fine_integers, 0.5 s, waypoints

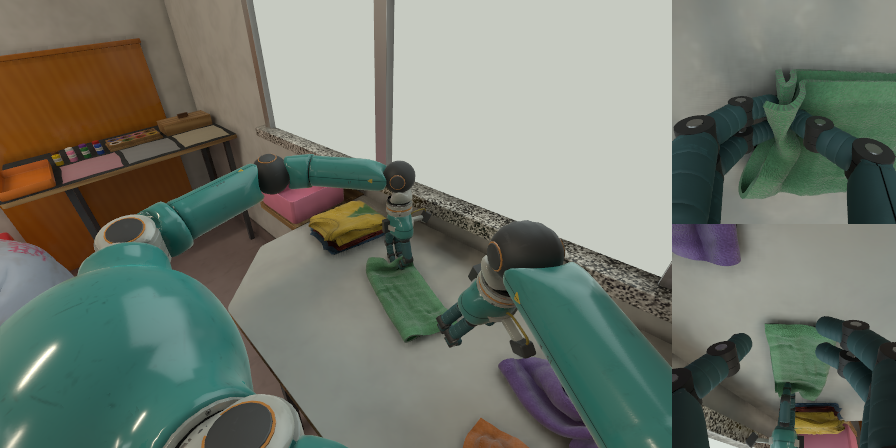R 485 -239 128, 22 26 -94, -91 39 -10, 50, tips 0 -34 145, 12 33 146, -12 33 146. L 617 31 20, -4 -9 -100, -39 -91 10, 7, tips 0 11 143, 12 -12 145, -12 -13 145. Base. Camera 106 -402 598, 49 67 -56, 77 -63 -8
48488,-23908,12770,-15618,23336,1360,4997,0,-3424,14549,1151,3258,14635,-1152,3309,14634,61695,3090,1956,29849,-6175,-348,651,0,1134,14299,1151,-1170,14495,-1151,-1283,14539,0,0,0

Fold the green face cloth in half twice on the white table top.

48498,-23911,12763,-15618,23337,1361,4984,0,-3441,14548,1151,3238,14631,-1152,3339,14636,61594,2948,2584,29929,-6205,-311,0,0,506,14115,1151,-626,14330,-1152,-594,14352,-4,0,0
